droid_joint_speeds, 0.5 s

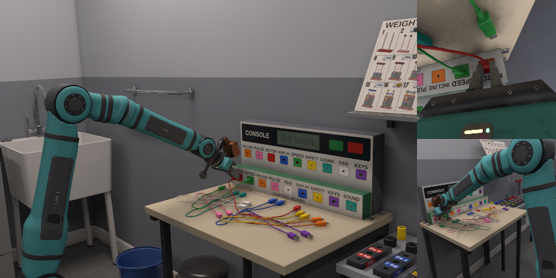R joints -14 9 108 7 15 -8, 851 198 52, 71 20 -68, -28 96 0, 15. Camera 67 -1405 531, 38 91 -18, 92 -39 -4

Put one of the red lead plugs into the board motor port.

[0.00, 0.01, -0.01, 0.02, -0.01, -0.02, 1.00]
